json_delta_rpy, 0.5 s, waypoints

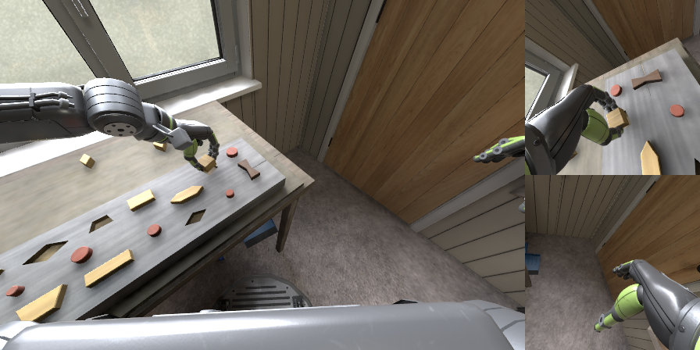R 278 -471 160, 1 0 -100, 99 -16 1, 96, tips 15 -12 123, 21 106 124, 4 106 125, -13 107 122, -28 104 102. L 424 134 89, 1 1 -100, -83 56 0, 29, tips 15 -23 124, 24 -67 125, 7 -67 125, -10 -42 57, -22 -41 51. Base. Head -2 51. Camera 96 -4 426, 63 -2 -78, -4 -100 0

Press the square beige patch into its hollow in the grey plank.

{"right": {"position": {"x": -0.2, "y": 0.1, "z": 0.1}}, "left": {"position": {"x": 2.4, "y": 0.0, "z": -10.2}, "rotation": {"roll": -0.5, "pitch": -0.4, "yaw": 2.5}, "grip": 0.15, "thumb": {"thumb_x": 3.9, "thumb_y": -35.4, "thumb_z": -12.8}, "index": {"index_x": -2.6, "index_y": 18.0, "index_z": -6.0}, "middle": {"middle_x": -1.4, "middle_y": 16.8, "middle_z": -6.8}, "ring": {"ring_x": 0.1, "ring_y": -0.7, "ring_z": -0.7}, "little": {"little_x": 0.1, "little_y": -0.7, "little_z": -0.8}}, "base": {"forward": -0.2, "left": 0.0, "turn_left": 0.0}}
